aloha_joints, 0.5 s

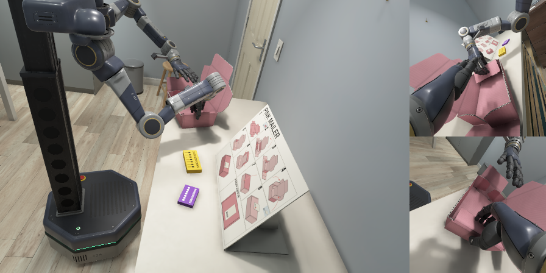R joints 25 43 -36 78 64 -101 -68, 492 -115 67, 0 2 -100, -4 100 2, 42, tips 15 18 125, 21 75 126, 4 76 125, -13 70 122, -28 72 109. L joints 51 94 -122 94 5 31 69, 468 77 113, 12 -45 -88, -21 86 -47, 29, tips 56 -104 74, 27 -143 97, 4 -153 102, -18 -144 98, -39 -123 86. Torso joints 552. Base. Camera 117 -1091 660, 34 75 -56, 94 -32 15
[0.896, 1.635, -2.123, 1.640, 0.094, 0.544, 1.207, 0.31, 0.056, -0.104, 0.074, 0.027, -0.143, 0.097, 0.004, -0.153, 0.102, -0.018, -0.144, 0.098, -0.039, -0.123, 0.086, 0.440, 0.745, -0.628, 1.363, 1.110, -1.762, -1.180, 0.44, 0.015, 0.018, 0.125, 0.021, 0.075, 0.126, 0.004, 0.076, 0.125, -0.013, 0.070, 0.122, -0.028, 0.072, 0.109, 0.552, 0.000, 0.000, 0.000]

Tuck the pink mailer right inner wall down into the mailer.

[0.946, 1.442, -2.207, 1.400, 0.023, 0.723, 1.068, 0.31, 0.057, -0.104, 0.074, 0.026, -0.143, 0.097, 0.004, -0.154, 0.102, -0.018, -0.144, 0.098, -0.039, -0.123, 0.085, 0.440, 0.741, -0.626, 1.362, 1.114, -1.760, -1.182, 0.43, 0.015, 0.019, 0.124, 0.021, 0.075, 0.126, 0.004, 0.075, 0.125, -0.013, 0.070, 0.122, -0.028, 0.072, 0.109, 0.552, 0.000, 0.000, 0.000]
